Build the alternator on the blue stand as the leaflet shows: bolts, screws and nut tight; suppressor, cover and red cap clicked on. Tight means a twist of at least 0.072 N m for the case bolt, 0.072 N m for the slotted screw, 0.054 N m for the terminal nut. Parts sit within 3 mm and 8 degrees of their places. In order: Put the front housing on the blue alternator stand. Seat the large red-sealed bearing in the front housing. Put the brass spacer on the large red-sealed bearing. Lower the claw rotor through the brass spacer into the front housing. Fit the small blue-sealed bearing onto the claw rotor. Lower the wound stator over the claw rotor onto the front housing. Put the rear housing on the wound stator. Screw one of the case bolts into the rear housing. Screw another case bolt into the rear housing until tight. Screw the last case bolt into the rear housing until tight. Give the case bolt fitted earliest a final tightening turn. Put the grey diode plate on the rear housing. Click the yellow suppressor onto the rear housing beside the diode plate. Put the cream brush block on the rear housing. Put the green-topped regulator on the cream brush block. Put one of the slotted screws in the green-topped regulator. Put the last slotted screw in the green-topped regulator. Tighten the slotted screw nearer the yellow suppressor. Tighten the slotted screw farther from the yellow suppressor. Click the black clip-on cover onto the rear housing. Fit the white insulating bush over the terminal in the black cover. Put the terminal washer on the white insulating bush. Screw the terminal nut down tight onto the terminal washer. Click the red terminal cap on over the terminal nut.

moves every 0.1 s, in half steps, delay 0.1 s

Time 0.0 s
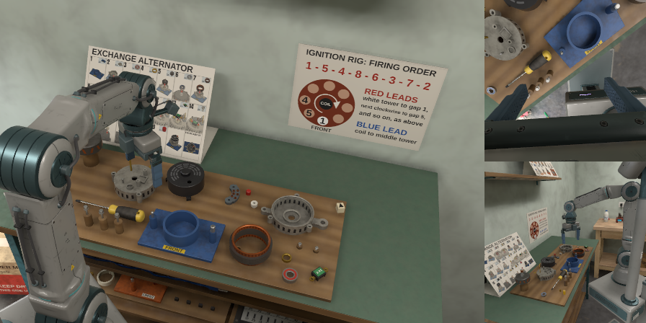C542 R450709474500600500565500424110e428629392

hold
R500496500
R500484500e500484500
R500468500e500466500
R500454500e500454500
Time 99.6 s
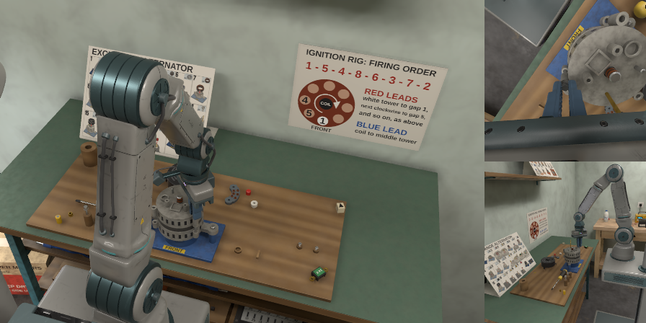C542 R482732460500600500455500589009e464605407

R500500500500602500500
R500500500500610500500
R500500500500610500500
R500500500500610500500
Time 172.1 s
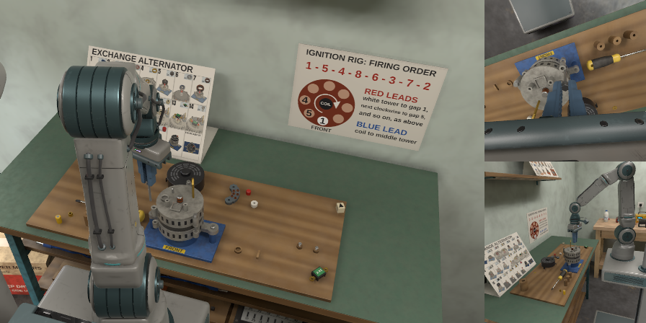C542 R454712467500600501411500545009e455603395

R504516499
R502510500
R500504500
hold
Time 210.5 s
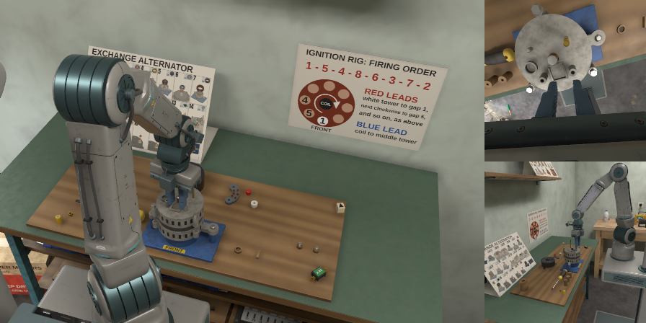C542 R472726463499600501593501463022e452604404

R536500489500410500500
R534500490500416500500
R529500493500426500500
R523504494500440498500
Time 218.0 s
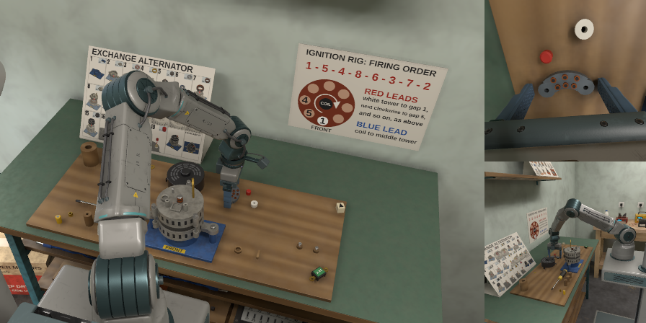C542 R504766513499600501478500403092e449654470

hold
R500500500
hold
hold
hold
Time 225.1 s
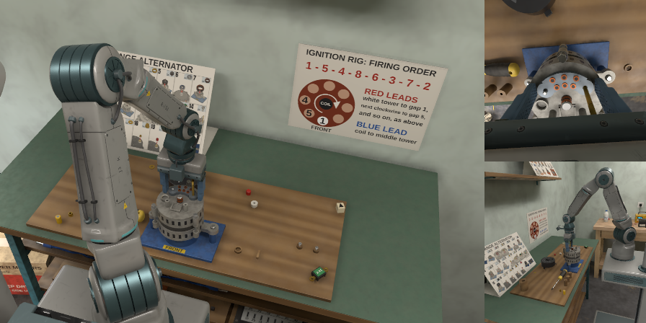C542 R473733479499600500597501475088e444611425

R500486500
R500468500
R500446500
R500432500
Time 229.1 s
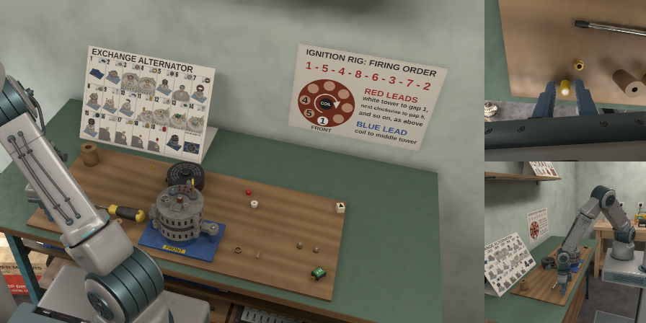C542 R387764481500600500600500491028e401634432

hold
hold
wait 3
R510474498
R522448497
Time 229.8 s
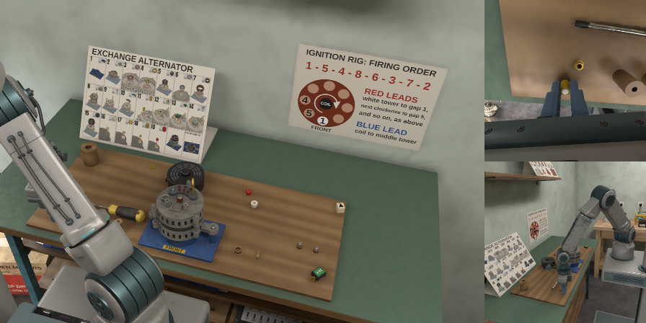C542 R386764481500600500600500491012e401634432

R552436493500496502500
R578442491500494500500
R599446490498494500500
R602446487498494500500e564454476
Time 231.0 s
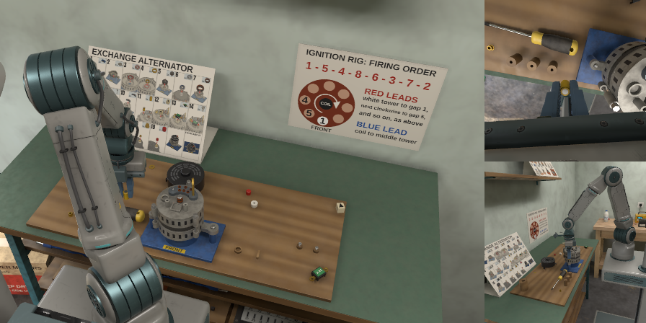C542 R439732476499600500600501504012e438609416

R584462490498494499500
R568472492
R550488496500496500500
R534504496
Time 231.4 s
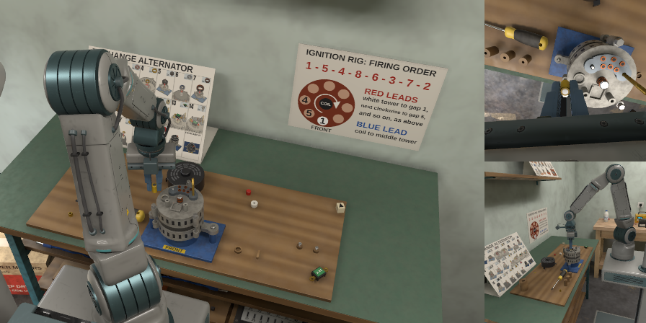C542 R457724475499600500600501507012e446606411

R518516498
R506518499
R500512500
hold
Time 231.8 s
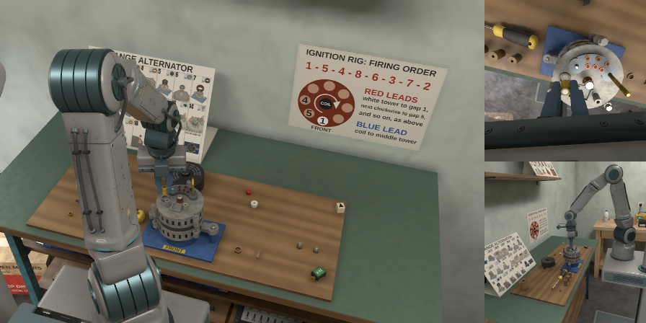C542 R462726474499600500600501509012e447606413

hold
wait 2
R500502500
R500504502
R500508502
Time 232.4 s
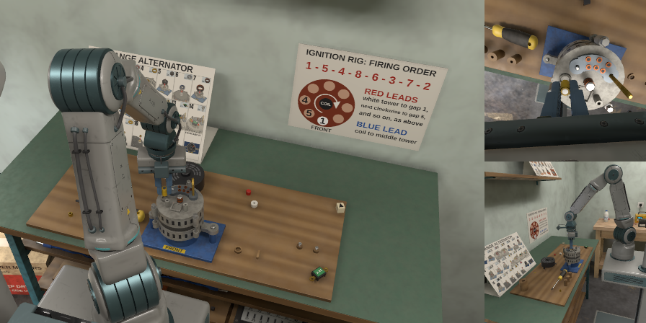C542 R461727474499600500600501509012e447607413

R500510500
R500512498
R500512500
R500512500
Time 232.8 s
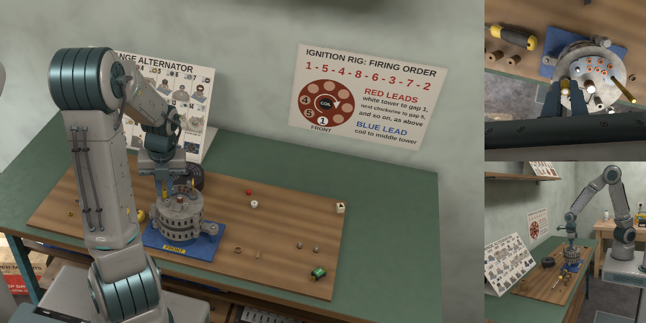C542 R461729474499600500600501509012e446607415

R500512500e488504511
hold
R500500500
hold
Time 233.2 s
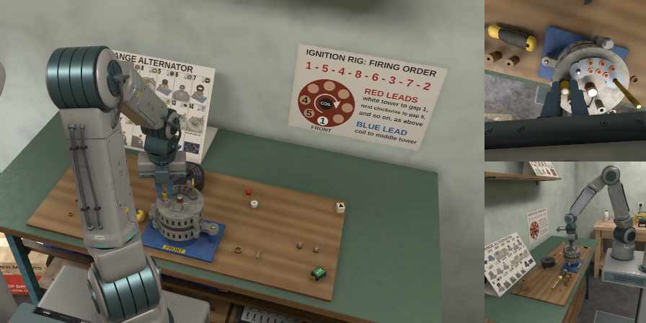C542 R461731474499600500600501509012e445608417

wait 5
R500504500
R500506500
R500510500
R500512500
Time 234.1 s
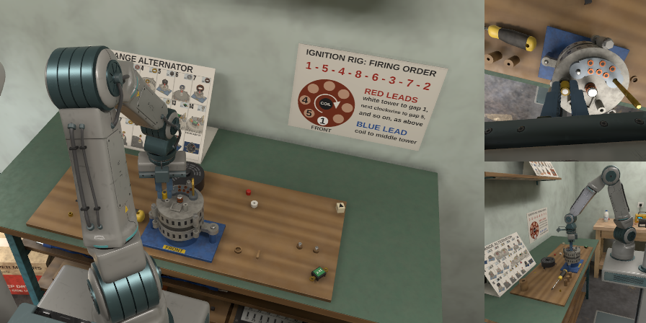C542 R461731474499600500600501509012e445608417

hold
hold
R500504500
R500496500
hold
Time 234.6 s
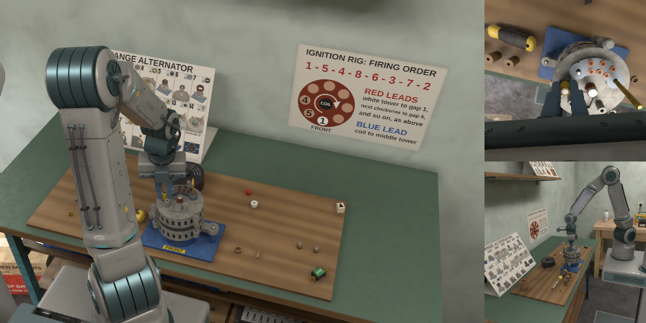C542 R461731474499600500600501509012e445608417

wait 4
R500500500
hold
hold
hold
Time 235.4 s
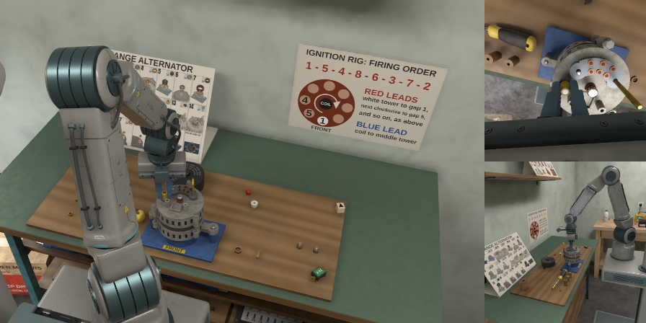C542 R461731474499600500600501509012e445608417

R500500500500500500512
hold
hold
hold
R500494500
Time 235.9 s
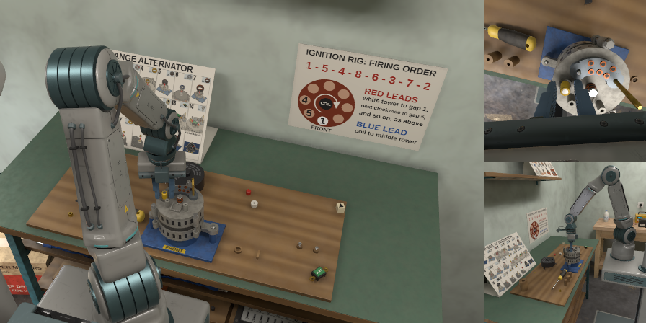C542 R461731474499600500600501509024e445608417

R500476500
R508454500
R524432504
R546424509
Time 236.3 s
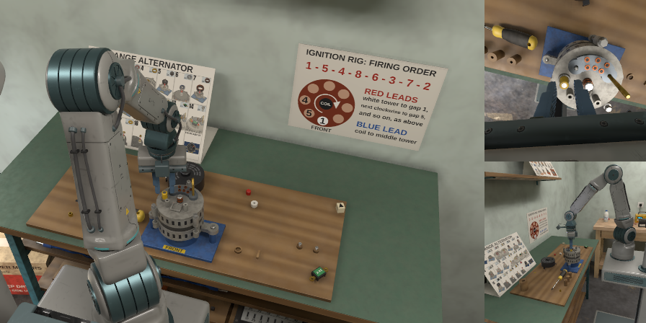C542 R462724475499600500600501509024e446607413

R572436517
R592458521500500500509
R605484524
R607504523
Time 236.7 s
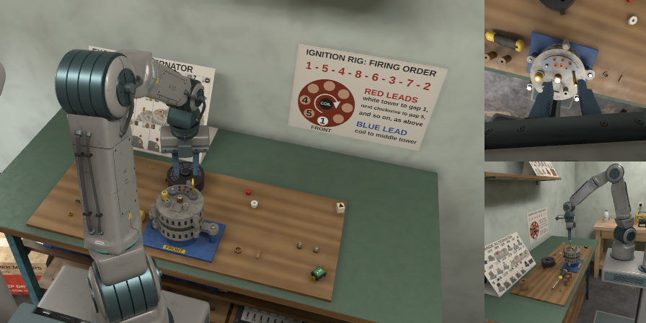C542 R478713479499600500600501509033e451605409

R607522523
R605532524
R602540522e524538583
R600542523
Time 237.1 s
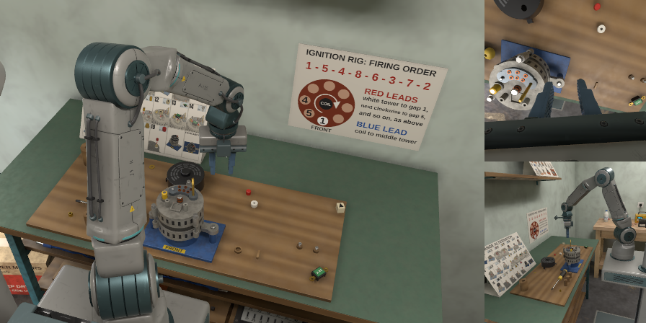C542 R499717484499600500600501509033e454610424

R600544523
R602542522
R602544520500498498500
R598544521
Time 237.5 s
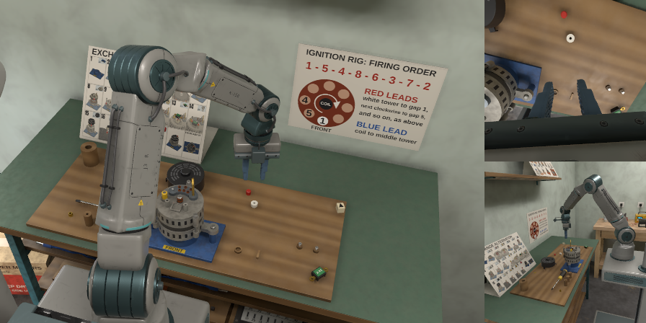C542 R520726489499600500600501509033e463619439

R598544521
R600542523
R602542522e570566543
R600544523e571570538
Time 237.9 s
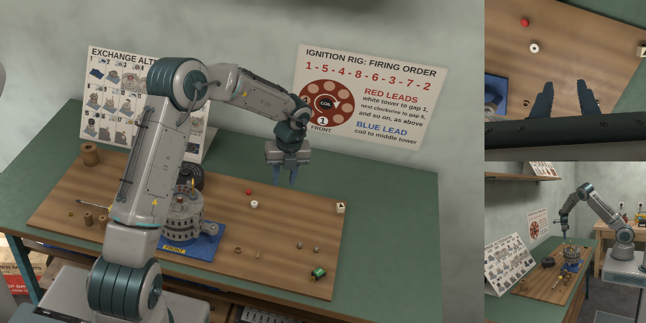C542 R541735494499600499600501510033e477631450

R598544523e573574529
R600542523502500500500e577578522
R600542521
R598542521
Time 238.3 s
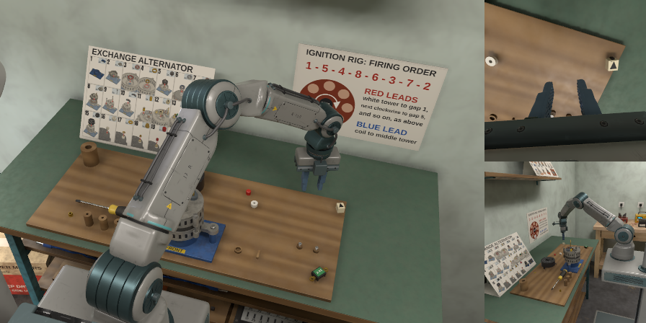C542 R561744499499600500600501510033e492646457

R590540521
R578536518
R559534514
R539532509
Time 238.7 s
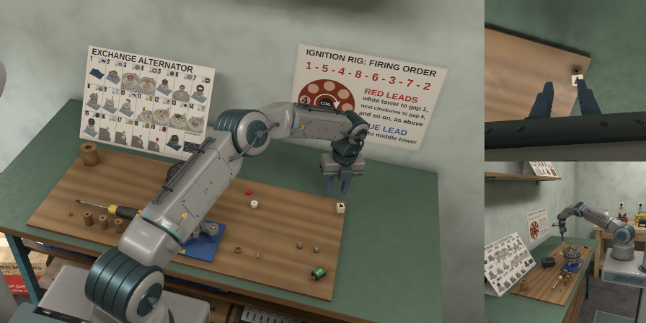C542 R579752503499600500600501510033e508665458

R520524505
R507516502
hold
hold
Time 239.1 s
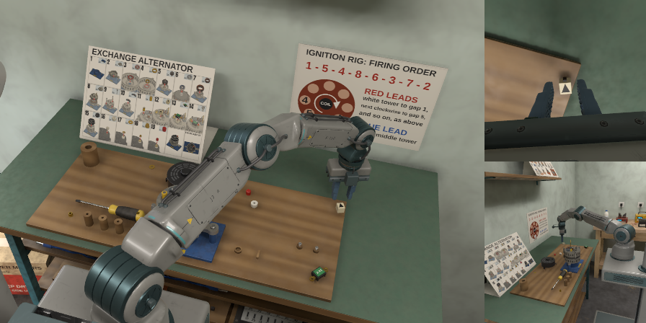C542 R583757504499600500600501510033e513673458

hold
hold
R498520500
R498538500
R500540500
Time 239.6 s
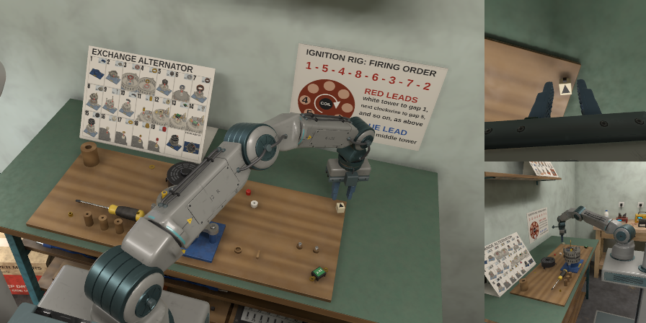C542 R583758505500600500600500510033e513674458

R500526500
hold
R500504500
hold
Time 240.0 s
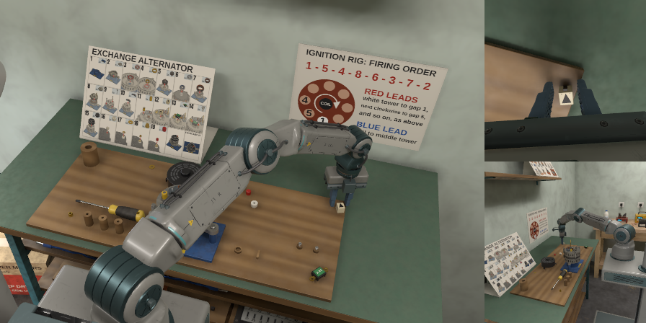C542 R583764504499600500600501510033e514677458

R500500500500500500474
hold
hold
hold
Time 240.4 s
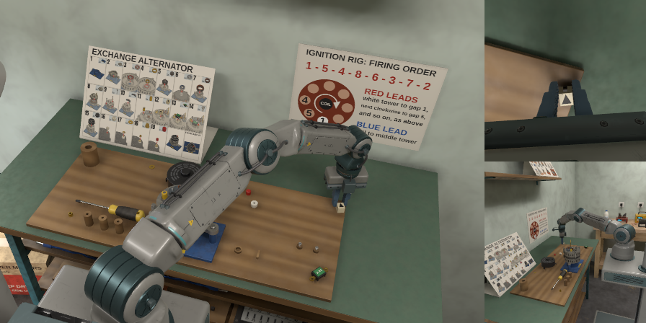C542 R583764505499600500600500510019e514677458

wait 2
R493476498
R482454494
R454438489500504500500e451422510
R427442481500506500500
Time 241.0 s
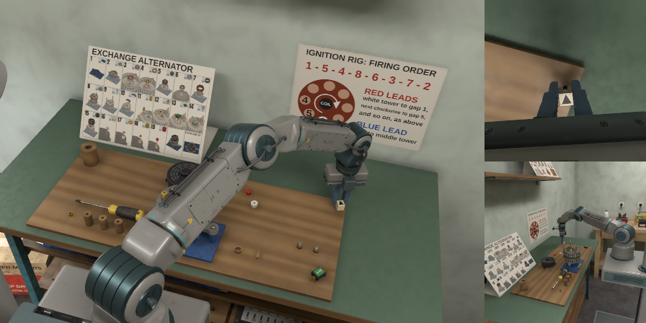C542 R581760504500600501600500510019e512672458

R412444476500508500500
R405446474498508500500
R405450472498510500500
R403452474498510500500
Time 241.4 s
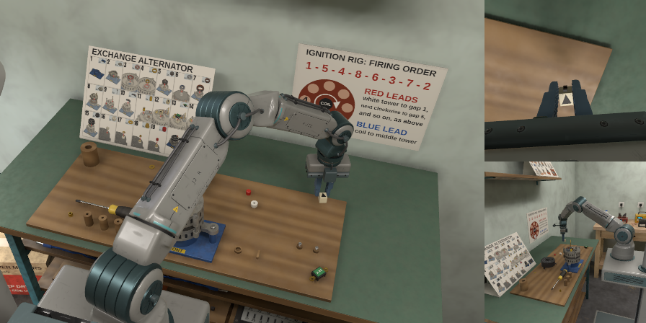C542 R565748499500600501600500504019e497652459

R403452472499510502500
R403452472499508502500e422432474
R403454474498508500500
R401454475498510500500
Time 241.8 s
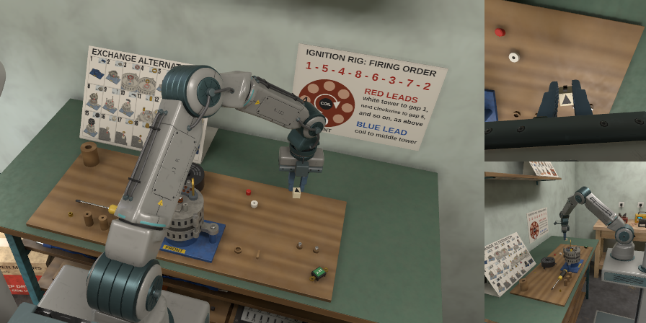C542 R545739493500600501600500498019e481635453

R403452474498510500500
R405452472500510500500
R403452474500508500500
R403452474498508500500
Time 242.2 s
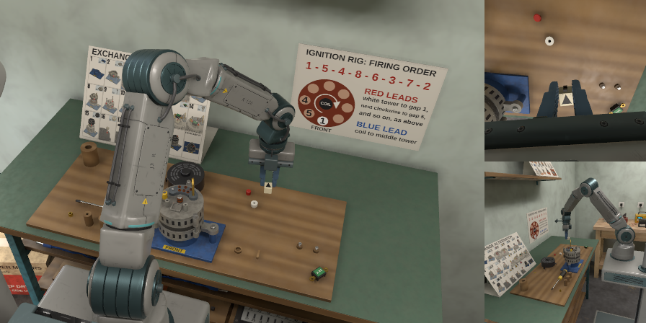C542 R525729487500600501600500491019e466622443

R403454474499508502500
R403454474499510502500
R405452474498510500500e456460420
R405454474498510500500e465464416
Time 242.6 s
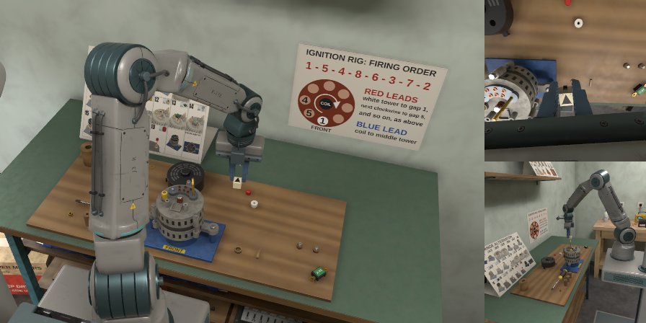C542 R505720481499600501599501485019e455612428

R407460475500508500500
R414468476500508500500
R418486477500508500500
R421506480499508502500
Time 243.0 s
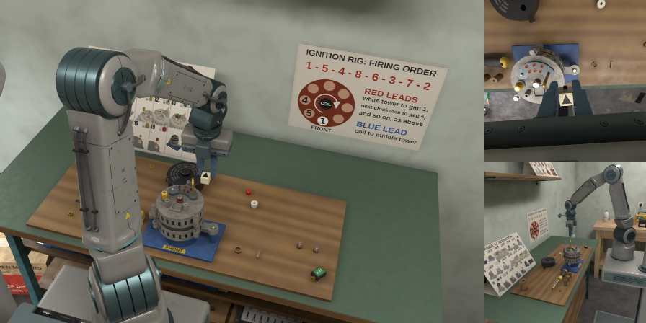C542 R486711475500600501598500479019e451605410

R432528484499506502500
R447542486500504500500
R469550491500502500500
R487550497
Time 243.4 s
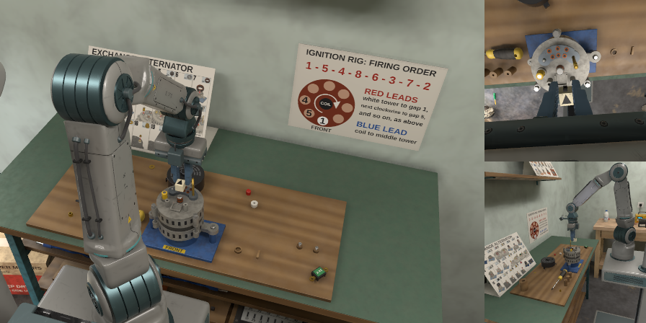C542 R472716471500600500597500474019e451604405

R498538500
R500524500
R500510498
hold
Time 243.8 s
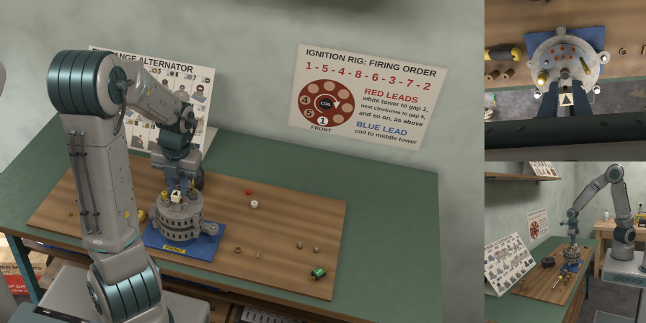C542 R470724471499600500597500474019e448606411

hold
R502500500
hold
hold
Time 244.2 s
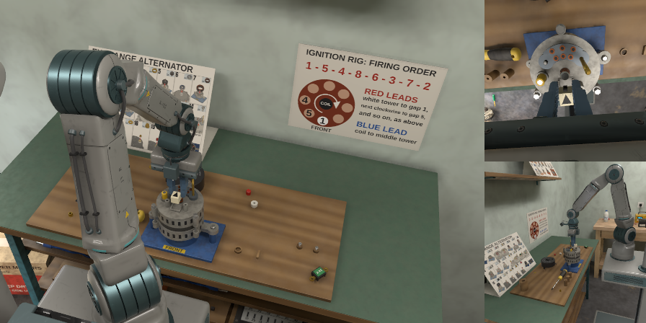C542 R471724471499600500597501474019e448606411

hold
R500500500
R500504502
R500508502
R500510500
R500510498
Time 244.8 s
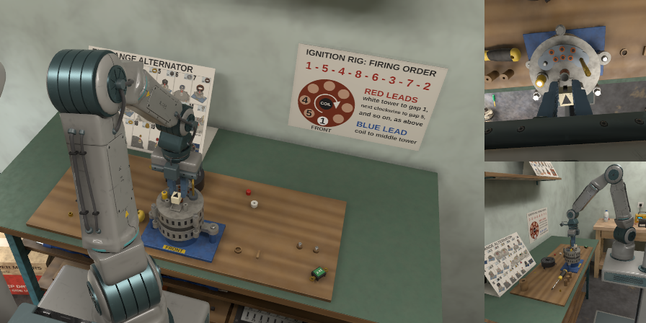C542 R471725471499600500597501474019e447606412

R500512500
R500512500
R500512500
R500512500
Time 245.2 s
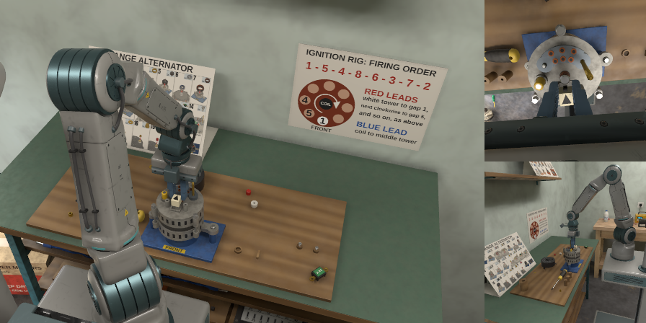C542 R471728471499600500597501474019e446607414

R500512500
R500512500
R500512500
R500510500
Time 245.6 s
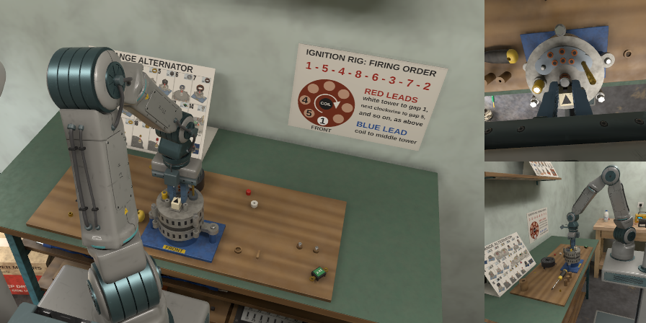C542 R470730471499600500597501474019e446608416

hold
R500500500
hold
hold
hold
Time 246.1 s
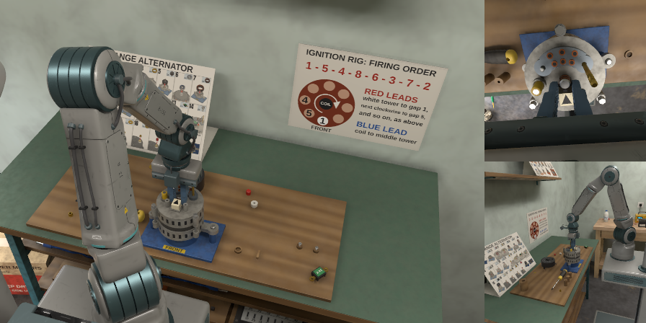C542 R470731471499600500597500474019e446608417

hold
hold
R500500500500500500510
R500500500500500500506
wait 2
R500498500
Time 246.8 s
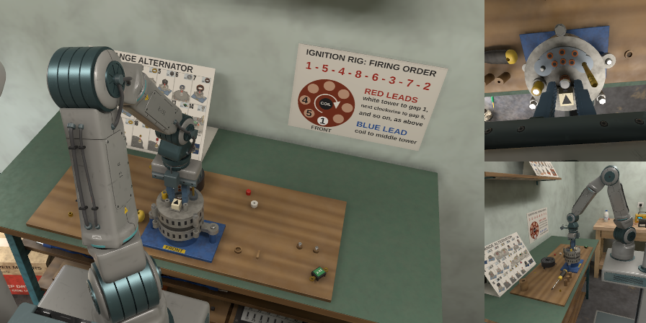C542 R470731471499600500597500474025e446608417

R500486500
R504468499500504500500
R519444493500514500500
R536430489500524500500
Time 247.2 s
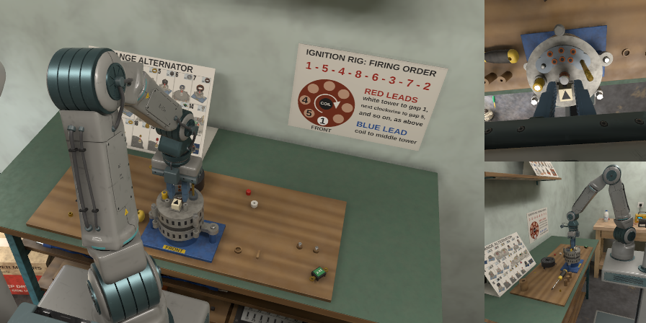C542 R471727471499600500596500472025e446607414

R550432484500534500500
R555446480500540500500
R555468480500540500500
R555490480500540500518
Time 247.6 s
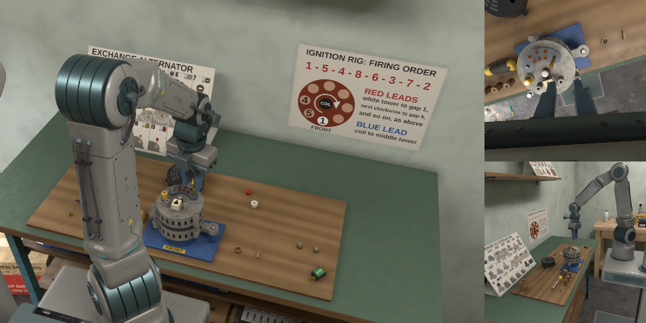C542 R481714468499600500586501449025e453604403

R569518479500548500500
R584540473500560500500
R595552468500568500500
R599554468500570498500
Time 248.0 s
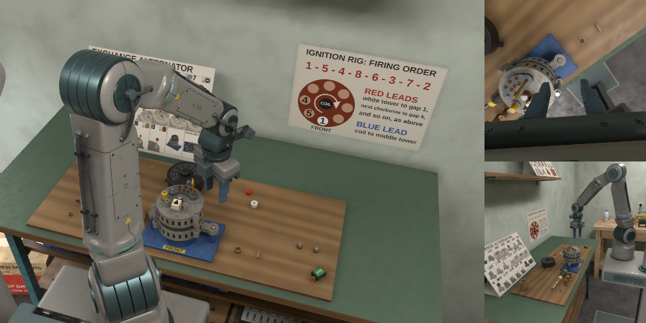C542 R496719463499600501561501421043e454605407

R599554466500570498500e514536600
R599554468500570500500
R597554468500570500500
R599554466500570500500
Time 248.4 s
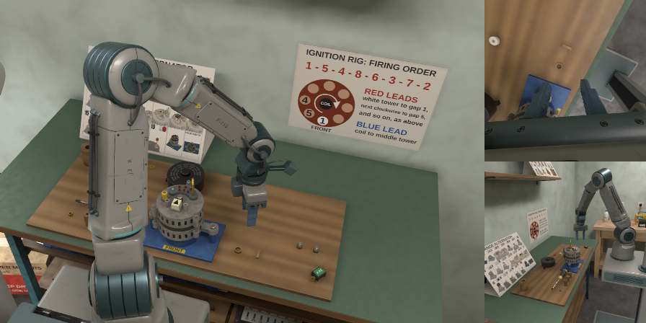C542 R517730457499600501515501401043e456612427

R597554466500568498500
R597554466500568498500
R597554468500570498500
R599554468500570500500e579572555
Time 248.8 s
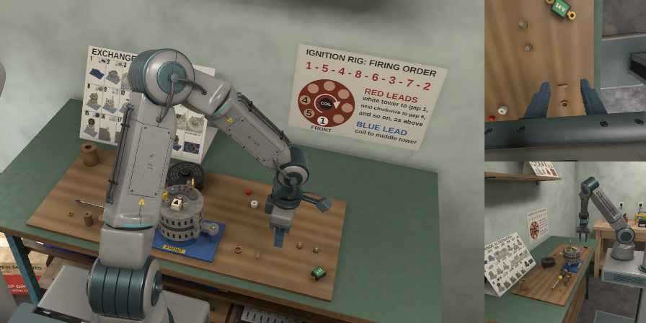C542 R537741451499600500466500406043e470623443

R593552469502566500500e577572545
R584548471501560498500
R567542478500548498500
R548538484500534500500
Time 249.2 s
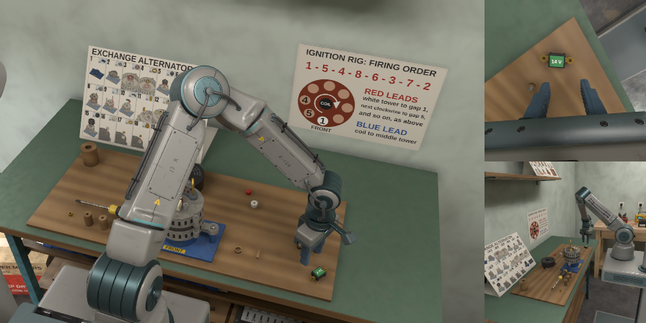C542 R556752445500600501428500431043e486637453

R527530491500518500500
R509522496
R502510500
hold
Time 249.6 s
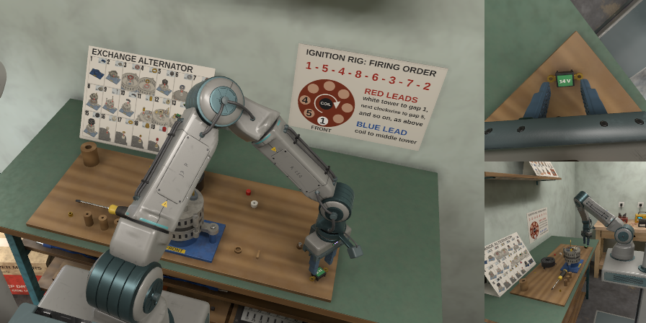C542 R561758443499600500420500440043e493645455

R500500500
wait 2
R500500500500502500500
R500510500
R500526500
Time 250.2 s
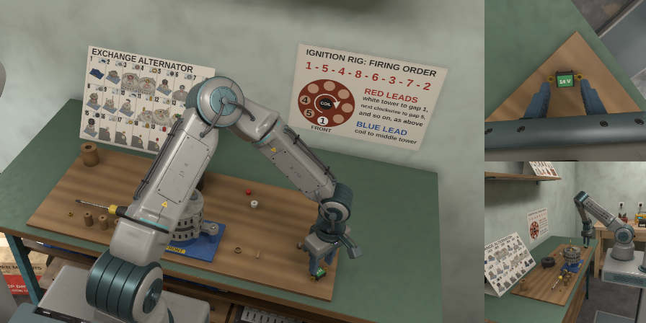C542 R561758443500600501420500440043e493645455

R500534502
R500528500
R500516500
hold
